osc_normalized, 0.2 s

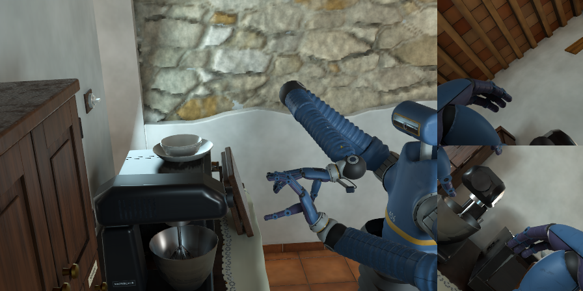R 493 105 222, 63 2 -77, 77 0 63, 116, tips 15 -27 139, 23 110 143, 6 111 142, -11 111 138. L 594 277 317, 98 -20 10, 10 0 -99, 116, tips 15 27 139, 23 -111 142, 6 -111 142, -11 -112 138. Camera 750 1603 932, -1 -95 -32, -100 3 -5

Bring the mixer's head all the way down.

done
